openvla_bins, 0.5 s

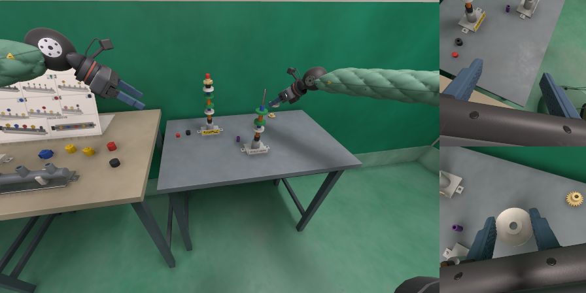R 270 -219 837, -49 22 84, 72 -45 54, 45. L -255 -148 534, 65 37 67, 39 59 -71, 80. Camera 545, 0 -77 -64

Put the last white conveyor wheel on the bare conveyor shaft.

97 101 44 128 118 119 83 128 128 128 128 128 128 185
